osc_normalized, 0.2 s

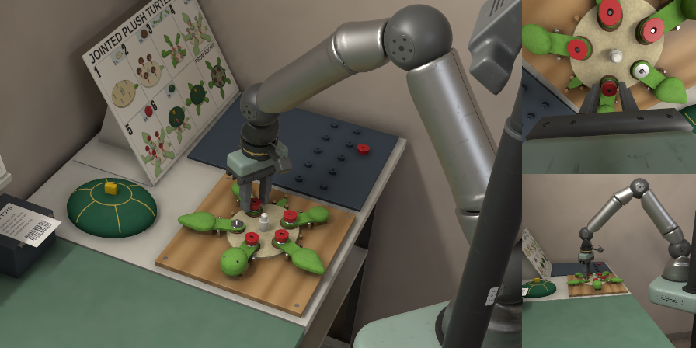R 483 237 36, 0 0 -100, -23 97 0, 33. Base. Camera -707 787 1104, 72 -34 -61, -38 -92 6

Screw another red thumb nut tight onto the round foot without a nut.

[0.000, 0.000, 0.000, -0.002, 0.003, 0.006, 1.00, 0.000, 0.000, 0.000]
